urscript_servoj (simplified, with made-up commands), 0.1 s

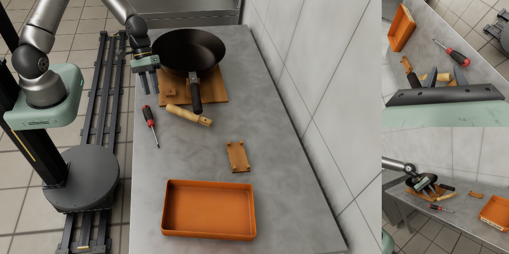R joints -67 56 -88 126 40 37 -86, 459 -109 111, 14 -57 -81, -69 53 -49, 41. Torso joints 442. Base. Camera 519 -884 801, 7 65 -76, 99 -10 0
servoj([-1.1656, 0.9700, -1.5317, 2.2040, 0.6932, 0.6507, -1.5055])
rq_move(161)
set_torso([0.442])
set_base([0.000, 0.000, 0.0000])

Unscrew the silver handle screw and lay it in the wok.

servoj([-1.1224, 1.0252, -1.6086, 2.1221, 0.8017, 0.8291, -1.1689])
